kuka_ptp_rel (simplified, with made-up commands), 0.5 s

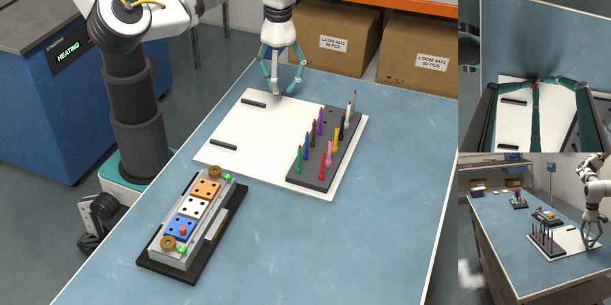R joints 44 19 -79 98 46 -90 92, 469 18 24, 1 0 -100, 95 -30 1, 20, tips 0 -13 199, 25 15 200, -4 6 197. Torso joints 512. Base. Camera 868 -935 754, -37 64 -67, 89 46 -5

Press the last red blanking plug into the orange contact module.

PTP_REL {A1 3.66, A2 4.76, A3 4.01, A4 -3.14, A5 5.49, A6 1.28, A7 -5.77}
GRIP(4.9)
SET_torso({t1 -1.1})
